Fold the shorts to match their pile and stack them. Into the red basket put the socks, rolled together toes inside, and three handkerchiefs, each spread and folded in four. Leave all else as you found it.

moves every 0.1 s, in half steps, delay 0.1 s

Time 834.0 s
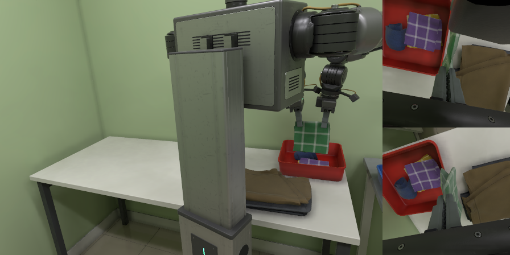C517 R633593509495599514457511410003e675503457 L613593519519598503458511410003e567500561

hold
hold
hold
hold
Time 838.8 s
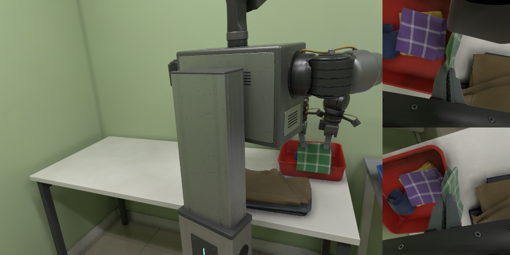C517 R638620517496599516458513410003e674529460 L617620526519598505458513410003e566527562

R516532531502500499500 L514532532
R516532531 L515532534
R513534531 L513534531
R513536528 L513536528
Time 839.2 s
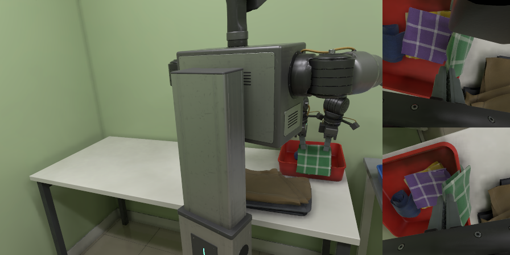C517 R641626523496599517458514410003e672534464 L620626533519598505458513410003e565531563

R513536525 L511536525
R512536524 L511536525e499520498
R512536524 L511536525e502520496
R511538522 L511538522e500522494
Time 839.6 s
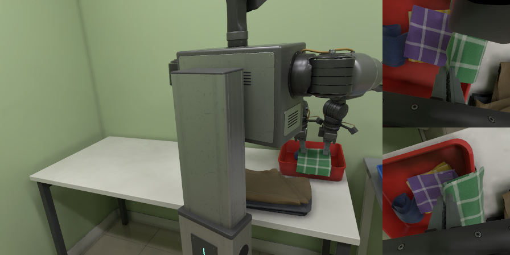C517 R643632528496599517458514410003e670538467 L622632538519598505458513410003e564535563

R510536521 L510538521
R510536521 L510536521
R510534521500500500500 L507534520
R511528522 L510528521
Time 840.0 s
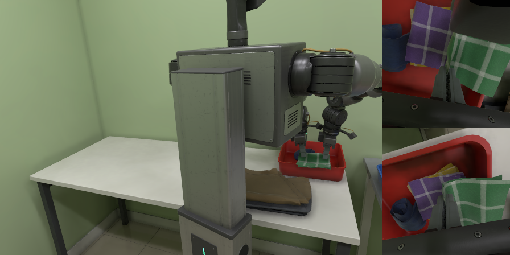C517 R646641533496599517458514410003e666544471 L625641542519598505458513410003e565541562

R511526522498500501500 L509528524497500500500
R511526522497500500500 L509526524
R511524522496500501500 L509522524497500503500
R511520522496500501500 L511518522497500503500
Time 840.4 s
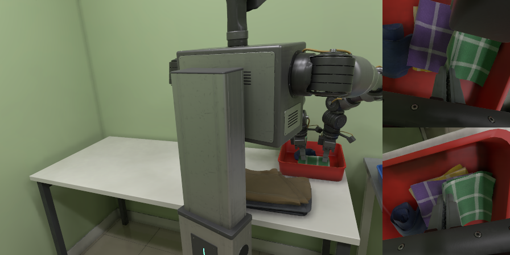C517 R648646537495599515458512410003e662547476 L627646547519598504458512410003e565545560

R511516522496500501500 L511516522496500501500
R511514522496500501500 L511516522496500501500
R513518528494500502500 L512518527494500502500
R516520531493500504500 L513518531493500504500
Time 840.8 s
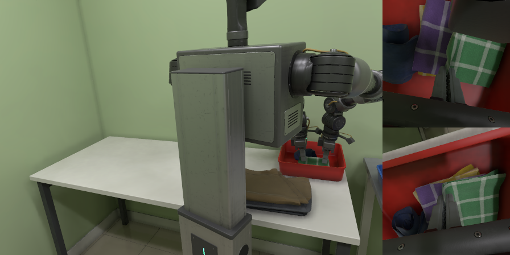C517 R650650542494599512458508410003e656549482 L629650551517598501458508410003e566549558

R511514522 L509514524
hold
L501500502
hold
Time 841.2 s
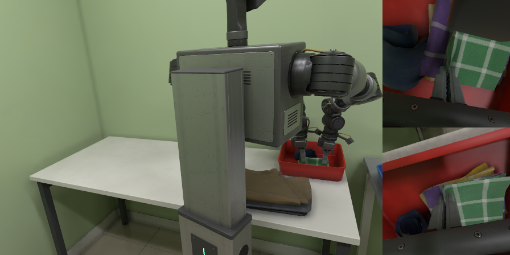C517 R651652546492599509458505409003e651551486 L631652555516599498458505410003e566551555

hold
hold
hold
R498498504 L497500503
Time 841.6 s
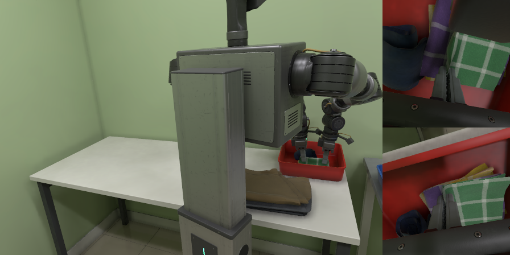C517 R652652545493599509458505409003e652551486 L631652555516599498458505410003e567551555

hold
L497498503
hold
hold
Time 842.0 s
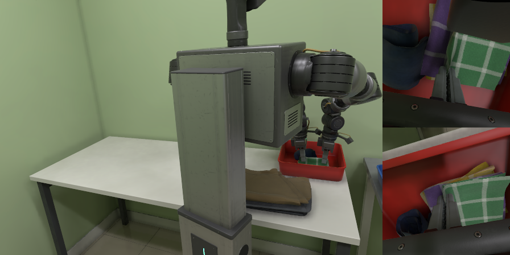C517 R651652546493599509458505409003e651551487 L630652555516599498458505410003e566551556

hold
R500500500500500500521 L500500500498500501521
hold
R499500498
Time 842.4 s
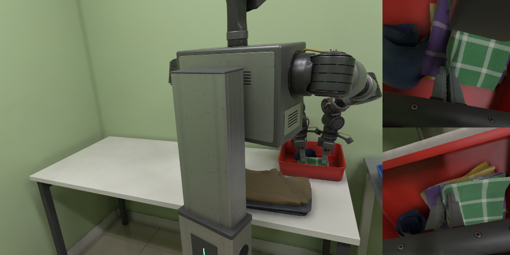C517 R651652546493599509458505409023e651551487 L630652556516599498458504409005e566551556

hold
hold
hold
R500500503 L500500500502500499500
R502498506504500499500 L502500506506500498500
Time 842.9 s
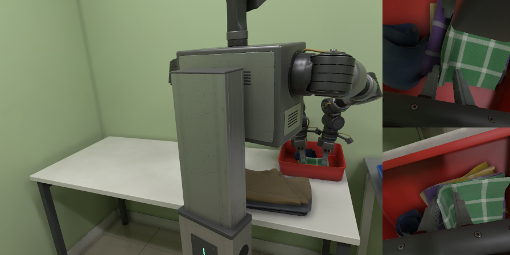C517 R651652546493599509458505409024e651551486 L630652556516599497458504410024e566551556

R503498510507500496500 L503498510507500496500
R507498512509502495500 L506498513509500495500
R506498513509500495500 L506496513509500495500
R506494513509500495500 L506494513510500497500
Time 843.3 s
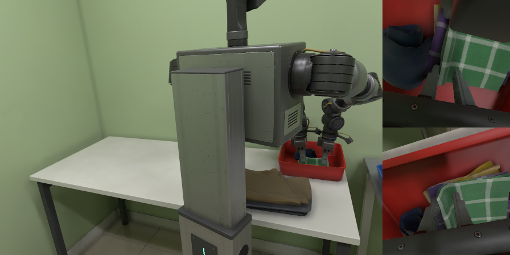C517 R652652547494599513458509410024e652551485 L631652557518598502458509410024e566550556

R505492512510500497500 L505492512510500497500
R506490513510500497500 L505492509509500495500
R506488510509500495500 L505490512509500495500
R505482509 L505484509
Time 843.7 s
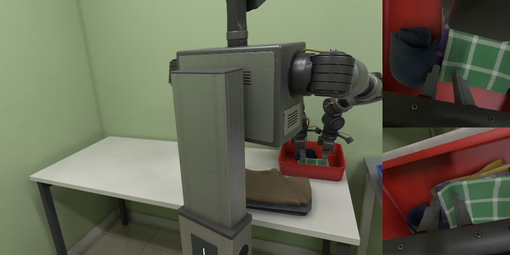C517 R653650550497598519458517411024e654551483 L632650560520598508458516411024e566549557

R502478506503500497500e509480498 L504478507504500499500
R502476506503500500500e509478498 L502474506
R500470503 L500468503
R497456497498500501500 L497456497497500500500
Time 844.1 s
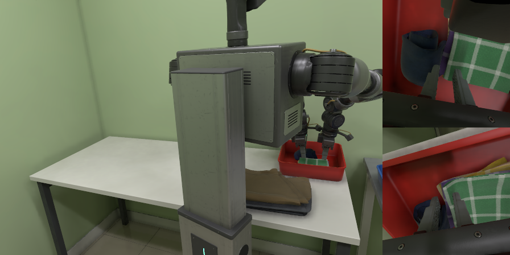C517 R654646552499597523459520411024e657547482 L633646561522597512458520411024e566545559

R494442490496500501500 L497442490494500502500
R494434487494500502500 L493434485493500504500
R494442487493500504500 L494442487494500502500
R496466493 L495466494
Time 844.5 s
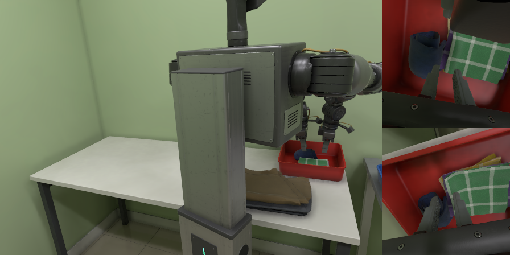C517 R653636550498598521458518411024e659541481 L632636560521597509458517411024e565539562

hold
L501500502498500501500
hold
L502500499
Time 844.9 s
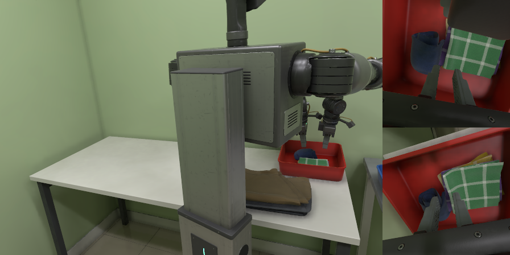C517 R653632549497598518458515411024e660538481 L632632559520598507458515410024e564536564

hold
hold
L499500498
R499500498 L500500497
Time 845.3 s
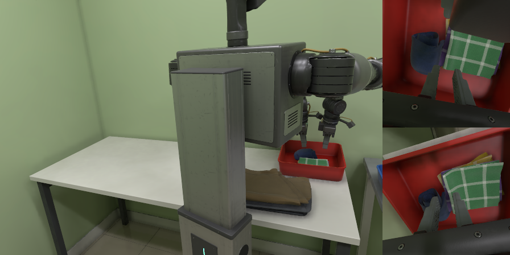C517 R653632549497598518458515410024e660538481 L632632559520598507458515410024e564536563

hold
hold
hold
R500516503500500500488 L498518501500500500488
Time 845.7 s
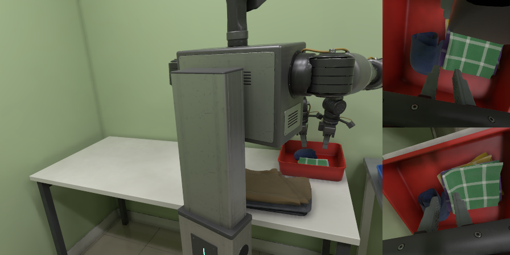C517 R653632549497598518458515410024e660538481 L632632559520598507458515410024e564536563

R501534504498500501500 L500536503498500501500
R501548504496500501500 L500548506497500503500
R501548507 L501546507496500501500
R500548506497500500500 L500546506
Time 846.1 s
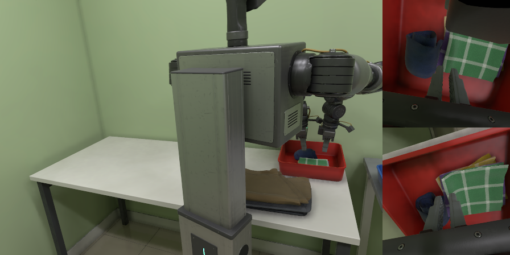C517 R653640550496599516458513410012e656543484 L632640560519598505458513410012e565542561

R498544504498500501500 L500544503497500500500
R500538503498500501500 L500538503
R501532502 L501532504
R503528503 L501530502
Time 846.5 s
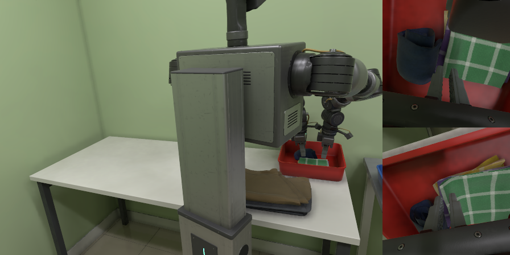C517 R653648551495599515458512410012e652549486 L632648560519598504458512410012e566549558

R501526502 L501528502
R498524501 L501524502
R498520501 L500518503
R501516502 L498516501
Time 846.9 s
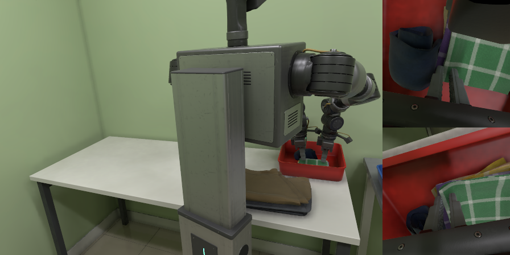C517 R653653551496599515458512410012e650552487 L633653561519598504458512410012e566553555

R501514502 L498514501
L500510500
L501500502
R500488500 L502488499
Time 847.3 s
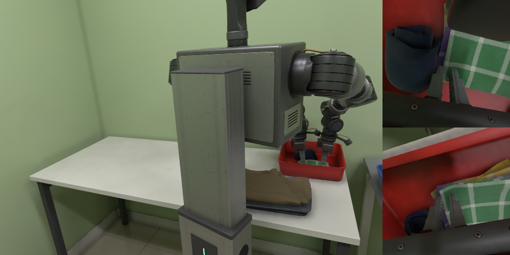C517 R653655551495599515458512410012e648554488 L632655561519598504458512410012e566554554

R499476498 L500476500
R499466498 L499468498
R497466497 L499466498
R499460496e521466490 L498460494
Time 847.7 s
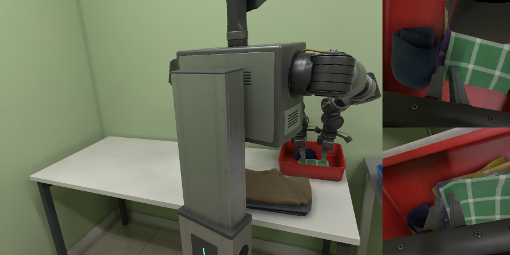C517 R653649551496599515458512410012e652550487 L632649561519598504458512410012e566550557

R498454494e522460489 L498454494
R496450493502500499500 L496450493503500500500
R495448491 L495448491
R495450491 L494450490
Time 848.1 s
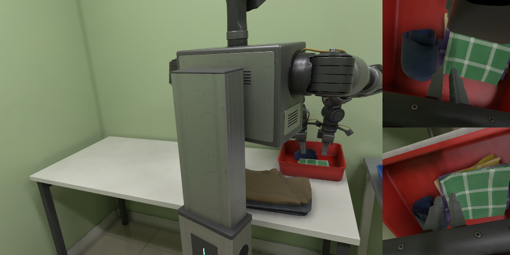C517 R652640550496599516458513410012e656543484 L632640559519598505458513410012e564543561

R497452490 L495452494500500500500
R498470494 L498468494
R499486498
hold
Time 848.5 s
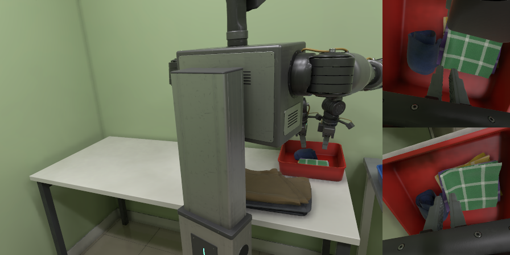C517 R652633548496599516458513410012e659538482 L631633558519598506458513410012e563538564

hold
hold
hold
R488474476500500500540 L480474483500500500540e487472519
R476448455500500500540 L459446464498500501540
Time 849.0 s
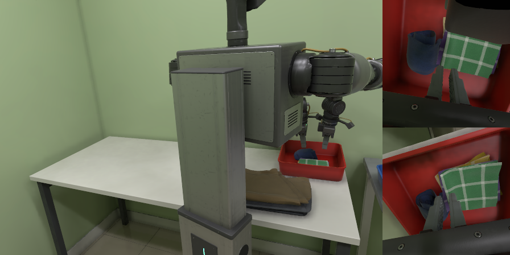C517 R652633548496599516458513410012e660537481 L631633558519598505458513410012e563537565

R470428442498500501540 L447428453498500501540
R466430437498500501540 L443430451498500501540
R465442433498502504540e534458453 L434442459497502503540
R464456429497502505540 L426456468495502504540
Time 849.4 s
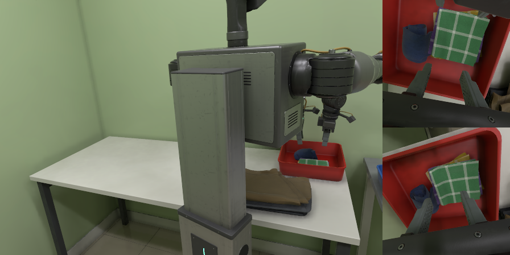C517 R646620537496599516458513410063e668529471 L621620549519598505458513410065e557527572

R461464426497502505539 L420464473495502504538
R458466423497504505500 L418466474495502504500
R460464421498504507500 L417464473495502504500e462468532
R460464421496504508500 L419464472
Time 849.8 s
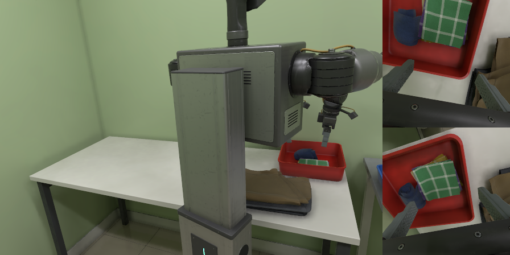C517 R638613523493599515455510411110e673525462 L606613544517598502456509410110e549522579

R461464423 L419464472497502503500
R458466423497502505500 L419466472495502504500
R460464424498504507500 L418464474495502504500e470464514
R462466430498504507500 L424466475497502505500e476446509
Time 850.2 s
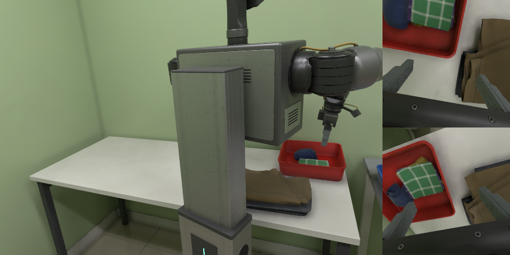C517 R631606507490598514453508412110e677521453 L590606538516599500455507411110e543516583

R474478451 L448478481e485456504
R489490478497500503500 Le496474498
hold
L500502503498500501500
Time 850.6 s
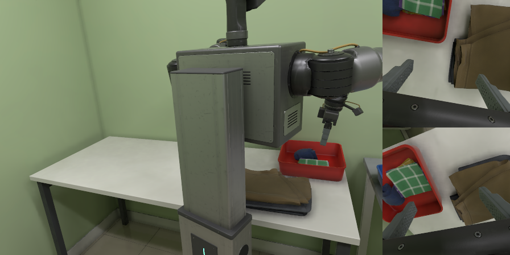C517 R626602499487598513452506412110e678520450 L581602535515599499455506411110e541510583

hold
hold
hold
hold
